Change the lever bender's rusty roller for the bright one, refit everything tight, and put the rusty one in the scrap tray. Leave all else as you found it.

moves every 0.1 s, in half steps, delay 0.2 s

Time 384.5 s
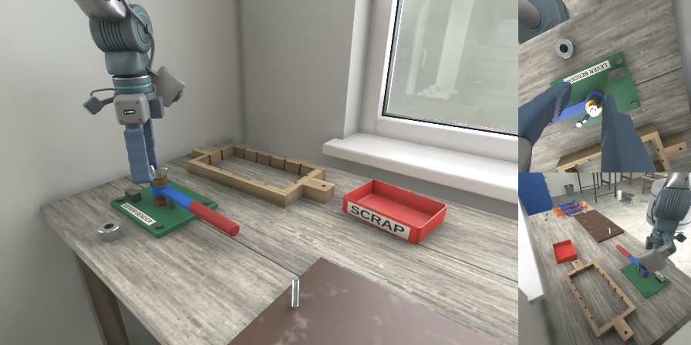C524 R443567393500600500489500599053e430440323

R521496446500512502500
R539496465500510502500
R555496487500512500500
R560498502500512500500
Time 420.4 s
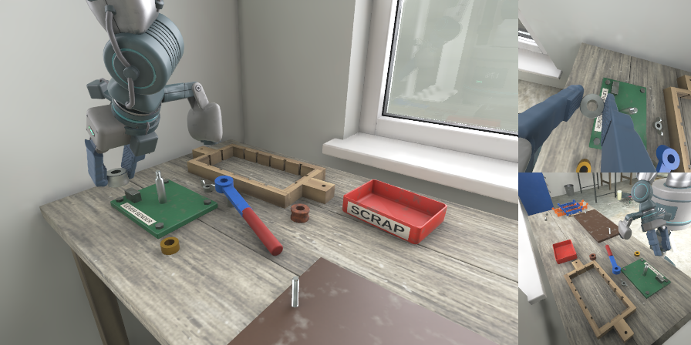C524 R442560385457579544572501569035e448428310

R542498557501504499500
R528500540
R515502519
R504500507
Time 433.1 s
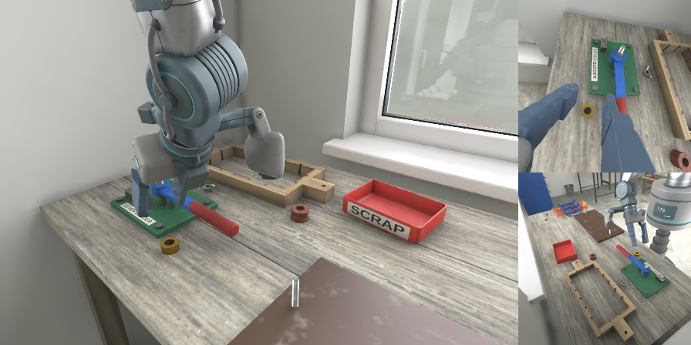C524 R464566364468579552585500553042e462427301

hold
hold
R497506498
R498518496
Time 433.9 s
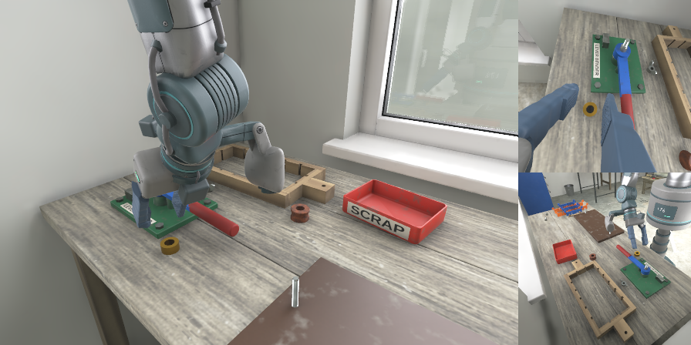C524 R464573364468580551585500553042e465432304

R495540497
R496528495
R496516495
R497508498
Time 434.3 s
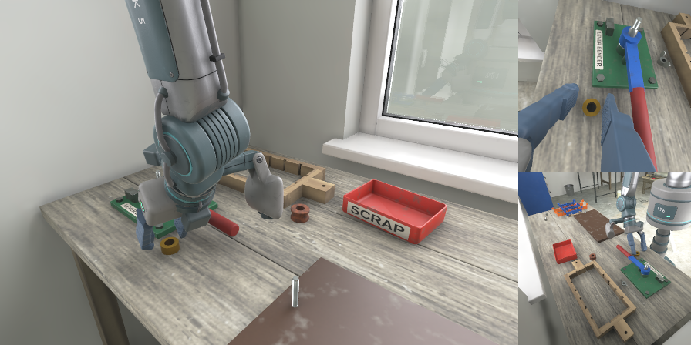C524 R464582363468579551585500553042e467439307

R497504498
hold
hold
hold
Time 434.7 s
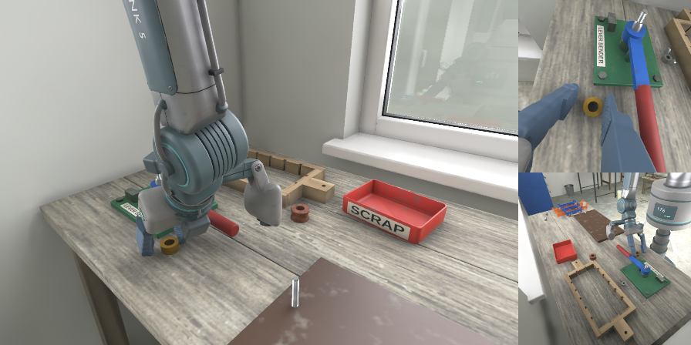C524 R463583363468579551585500553042e467441308

R498498499500500500460
R498498499500500500460
R498498499500500500460
R498496499500500500471
hold
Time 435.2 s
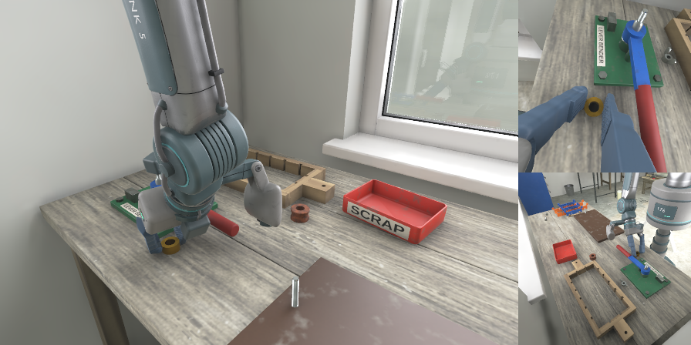C524 R463583363468580551585500553028e467441308

hold
R498492496
R498478496
R497454498
R498426499
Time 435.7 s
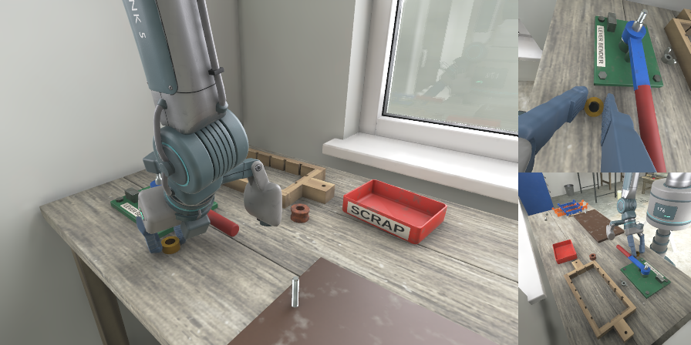C524 R463582363468580551585500553028e467439307

R495414504
R492414516500498500500
R484432537500494500500
R477450563500490500500
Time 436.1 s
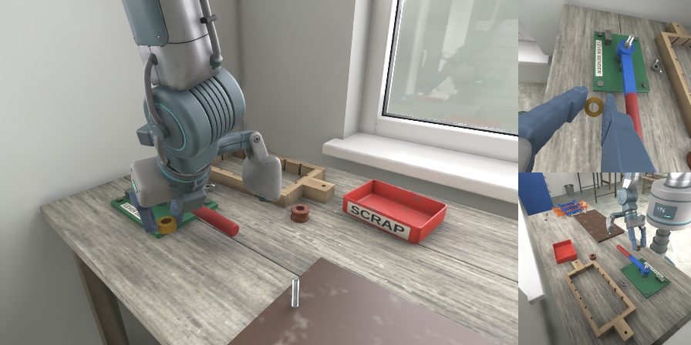C524 R463568364468580551585500553028e462427301

R468468586500486500500
R462480600500484500500
R461488602502484501500
R463492598503486500500
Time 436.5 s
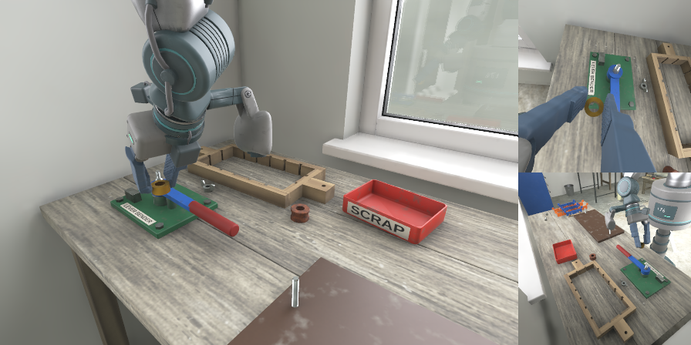C524 R458560377464580548581501559028e455427305

R468496580503488500500
R477502554503492500500
R487504529
hold
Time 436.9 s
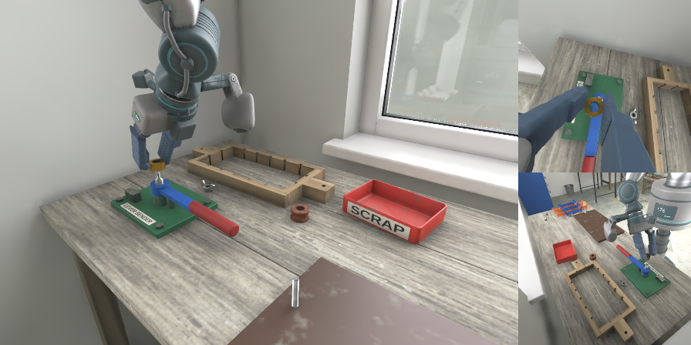C524 R451559396460580544574500567028e451434313

hold
hold
hold
hold
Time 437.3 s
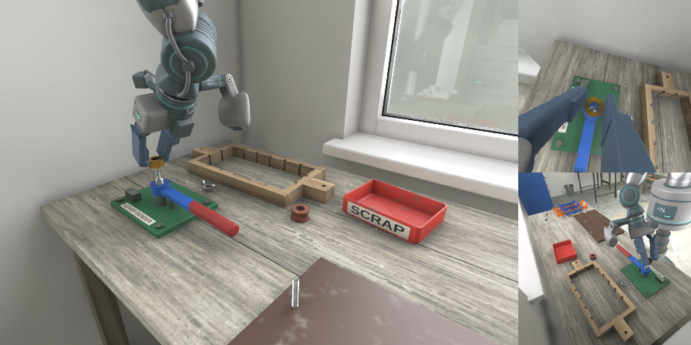C524 R451560398459579545574500567028e451435313

R503498497
hold
hold
hold
R499504499
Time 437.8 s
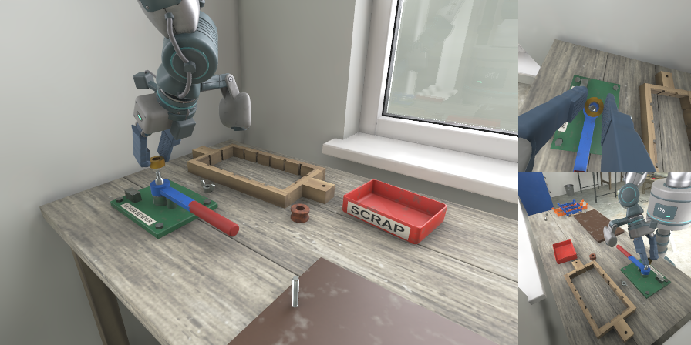C524 R451560398459579545574500567028e451435313

R497510500
R497520500
R497526500
R497530497
R498530496
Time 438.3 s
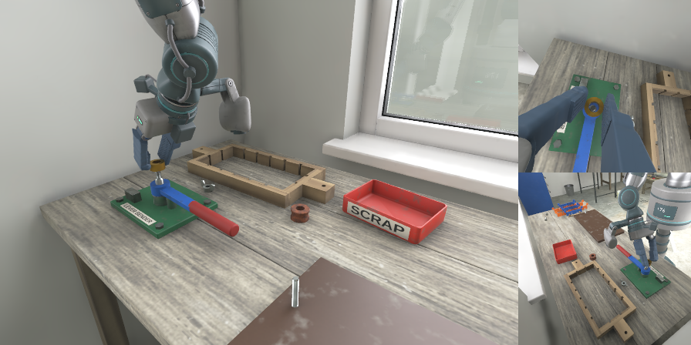C524 R451563398459579545574500567028e452438315

R500522497500500500500
R500514497
R500506500
hold
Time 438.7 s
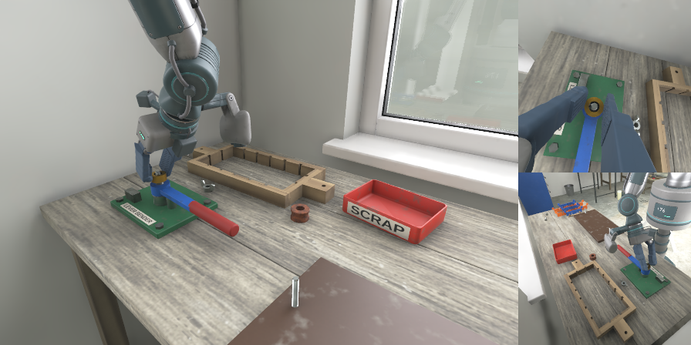C524 R451569398459579545574500568028e452442317

hold
R499500499500500500525
hold
hold
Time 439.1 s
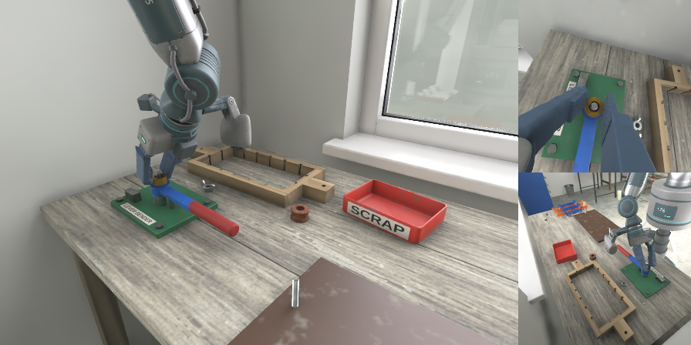C524 R451569398459579545574500568028e452442317

hold
hold
R500496497
R501494499
R503492500
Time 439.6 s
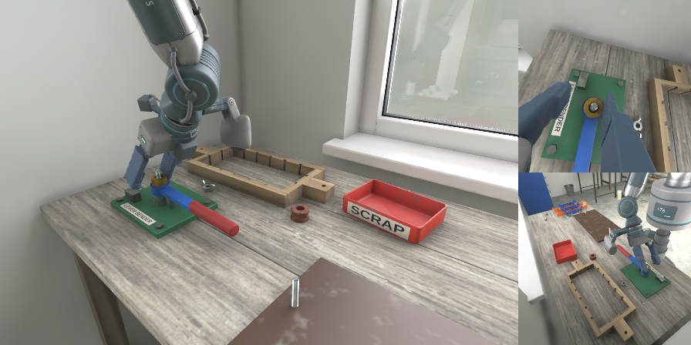C524 R451570398459579544574500568053e452442317

R503476503501498499500
R504452504501496496500
R506438505503490491500
R509444508502482483500
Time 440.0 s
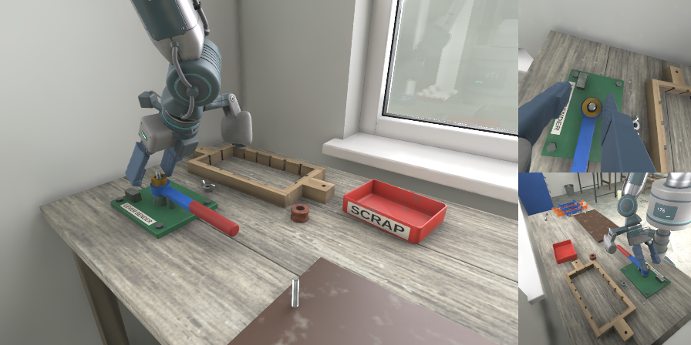C524 R451565399459580544573499569053e452439316

R514464514502468475500
R519484523505454465500
R521500527504444459500
R520506527503440458500
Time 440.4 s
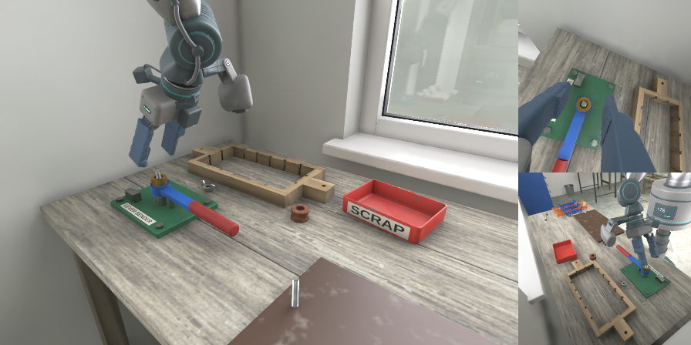C524 R454558402464585538556487582053e450436315

R520508525501438460500
R521512523498438461500
R519512523497436463500
R518512522495434466500
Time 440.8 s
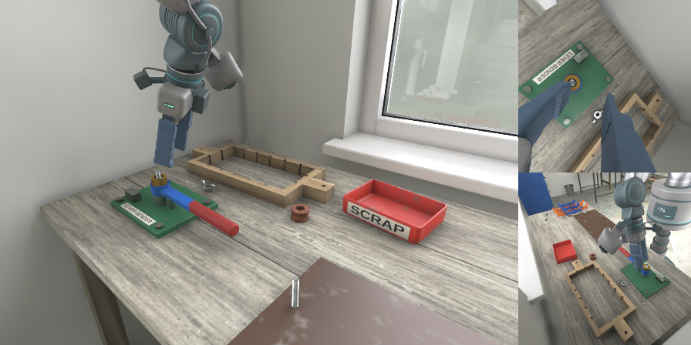C524 R459560408476594525511477597053e447442319

R517514520493432469500
R518516517491432470500
R517516514489434473500
R518514511488436476500
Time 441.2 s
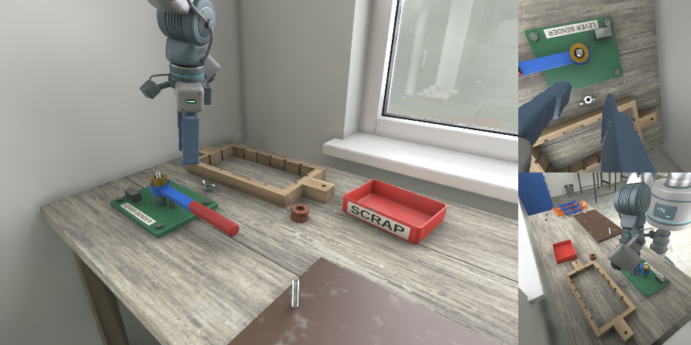C524 R463563412488599512461485591053e444453325

R517512507488446482500
R510508504491462487500
R506504499495480493500
hold
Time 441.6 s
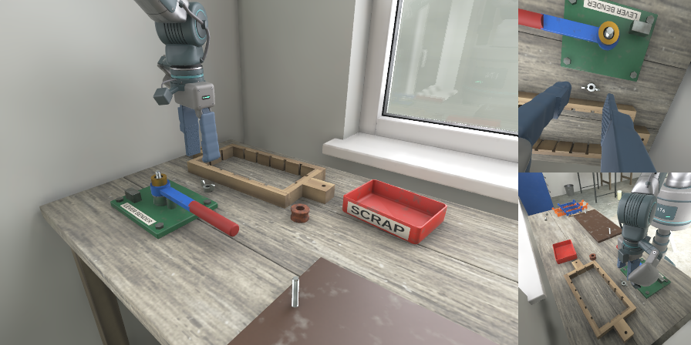C524 R466566414499600501429499570053e441464329

R502498496500498500500
hold
hold
R499506499
R500516497500500500500
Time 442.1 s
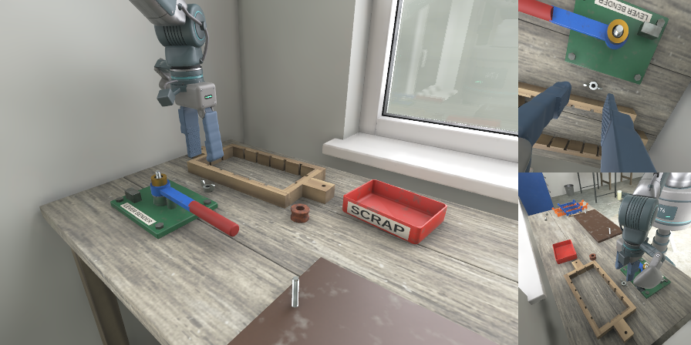C524 R466566414500600500426500567053e441465330

R499536496500498500500
R502548496500496500500
R502558493500496500500
R503554495
